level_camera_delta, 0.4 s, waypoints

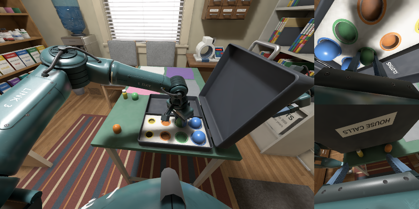R 400 283 328, -77 63 8, 11 0 99, 110. L 112 386 336, 22 97 14, -56 1 83, 37. Base. Head 6 40. Camera 421, 0 65 76, 100 0 0

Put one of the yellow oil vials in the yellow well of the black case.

L500497500500500500510 B500500500
